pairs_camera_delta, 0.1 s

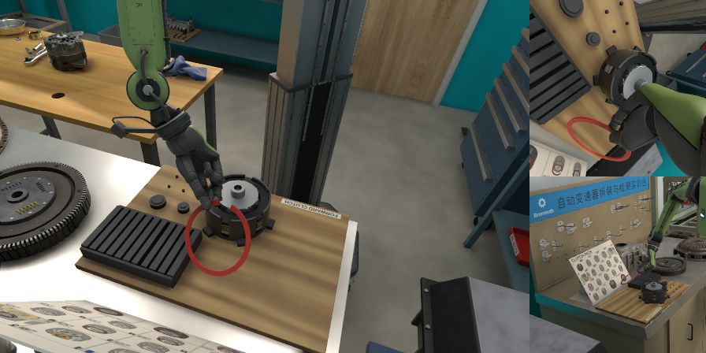R -106 47 623, 34 91 -23, 35 10 93, 0, tips 15 41 124, 24 54 125, 5 54 125, -10 43 56. Base. Camera 617, 7 -75 -66

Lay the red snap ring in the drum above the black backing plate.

position x=+11 y=-5 z=+23 rotation rx=-8.2 ry=-10.7 rz=-2.1 thumb thumb_x=+3 thumb_y=+21 thumb_z=-9 index index_x=-2 index_y=-9 index_z=-4 middle middle_x=+0 middle_y=-11 middle_z=-6 ring ring_x=+0 ring_y=+0 ring_z=+0 | base forward=+0 left=+0 turn_left=+0.0
